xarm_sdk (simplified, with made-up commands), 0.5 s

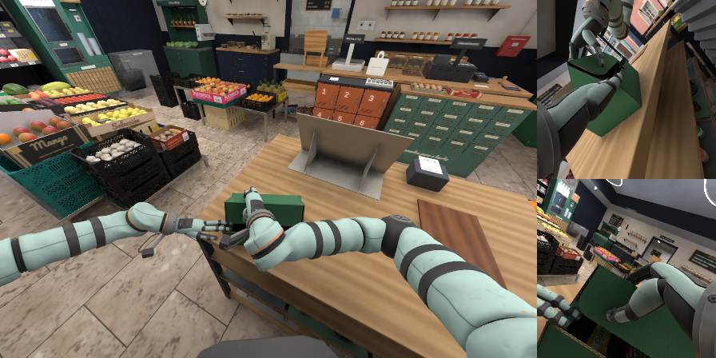R 456 38 1007, 48 29 -82, 87 -9 48, 56, tips 15 6 105, 17 74 106, 4 75 105. L 432 161 889, 4 -41 -91, -9 91 -41, 26, tips 47 -87 63, 23 -121 81, 3 -129 85. Base. Camera 122 -4 1418, 74 -5 -67, -6 -100 1
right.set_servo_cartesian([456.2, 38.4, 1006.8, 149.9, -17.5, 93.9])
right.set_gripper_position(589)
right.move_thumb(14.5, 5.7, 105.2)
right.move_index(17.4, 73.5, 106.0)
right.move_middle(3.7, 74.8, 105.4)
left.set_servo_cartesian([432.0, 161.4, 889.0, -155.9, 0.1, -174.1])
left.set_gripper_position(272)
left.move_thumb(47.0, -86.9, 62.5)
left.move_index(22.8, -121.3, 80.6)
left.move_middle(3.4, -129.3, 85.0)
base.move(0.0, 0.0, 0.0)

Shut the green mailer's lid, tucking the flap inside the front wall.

right.set_servo_cartesian([458.7, 38.3, 1005.6, 149.7, -17.3, 93.8])
right.set_gripper_position(526)
right.move_thumb(12.5, 9.7, 105.2)
right.move_index(17.4, 71.2, 106.0)
right.move_middle(3.7, 72.8, 105.4)
left.set_servo_cartesian([432.2, 165.0, 888.6, -156.8, 0.2, -174.2])
left.set_gripper_position(209)
left.move_thumb(46.6, -87.1, 63.1)
left.move_index(22.6, -113.5, 87.4)
left.move_middle(3.5, -124.8, 89.3)
base.move(0.0, -0.1, 0.0)
